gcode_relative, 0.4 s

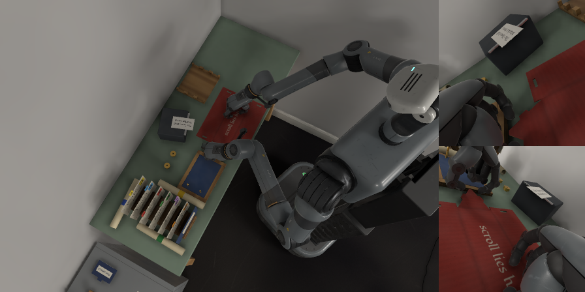R 520 99 802, -6 14 -99, 46 88 10, 16, tips 17 24 107, 26 69 108, 6 44 75, -13 40 67. L 440 285 813, 0 0 -100, -80 -60 0, 17, tips 17 -23 108, 26 -69 109, 6 -44 75, -13 -40 67. Base. Camera 100 537 2267, 23 -19 -95, -66 -76 -1

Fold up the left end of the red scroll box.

T1 G91 G1 X0.0 Y0.0 Z0.0 A0.0 B0.0 C0.0 S18.6
T2 G91 G1 X0.1 Y-0.2 Z-6.1 A0.0 B0.0 C0.0 S16.0
T2 M100 (thumb) 0.1 -1.5 -0.5
T2 M100 (index) -0.3 0.3 -0.1
T2 M100 (middle) 0.0 -0.5 -0.3
T2 M100 (ring) 0.0 -0.6 -1.4
